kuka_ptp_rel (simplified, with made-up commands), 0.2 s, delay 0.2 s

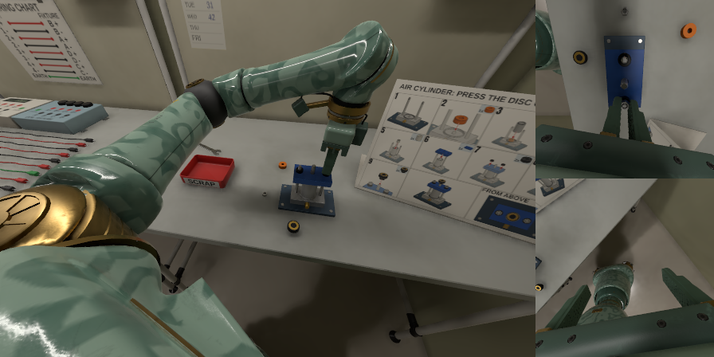R joints 145 45 -102 100 -104 129 -171, 464 -227 263, 0 0 -100, 0 -100 0, 110. L joints 104 35 -73 101 147 -138 -133, 511 162 130, 0 1 -100, 95 32 0, 12. Torso joints 220. Base. Head 42 44. Camera 180 55 398, 54 48 -69, 67 -75 0

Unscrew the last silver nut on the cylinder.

R: PTP_REL {A1 -0.04, A2 -0.05, A3 -0.03, A4 -0.10, A5 -0.01, A6 -0.02, A7 -0.05}
L: PTP_REL {A1 3.63, A2 1.05, A3 -4.91, A4 0.15, A5 -2.16, A6 6.74, A7 17.09}
L: GRIP(0.0)
